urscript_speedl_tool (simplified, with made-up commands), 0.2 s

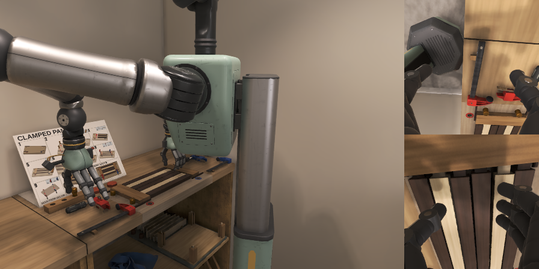R -144 490 1334, 1 100 0, 81 -1 -58, 63, tips 0 -42 145, 23 39 147, 0 39 147, -23 39 146. L -368 390 797, 0 100 -1, -81 0 59, 99, tips 0 59 145, 23 -102 129, 0 -58 146, -23 -102 129. Base. Camera 1413, 0 24 97, 100 -1 0

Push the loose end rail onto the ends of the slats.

right: speedl(in_tool([0.012, 0.056, 0.006, -0.11, 0.00, 0.00]), a=5)
right: rq_move(127)
right: set_thumb([0.000, 0.000, 0.000])
right: set_index([0.000, 0.000, 0.000])
right: set_middle([0.000, 0.000, 0.000])
right: set_ring([0.000, 0.000, 0.000])
left: speedl(in_tool([0.000, 0.000, 0.000, 0.00, 0.00, 0.00]), a=5)
left: rq_move(54)
left: set_thumb([0.000, 0.000, 0.000])
left: set_index([0.000, 0.000, 0.000])
left: set_middle([0.000, 0.000, 0.000])
left: set_ring([0.000, 0.000, 0.000])
set_base([0.000, 0.000, 0.00])
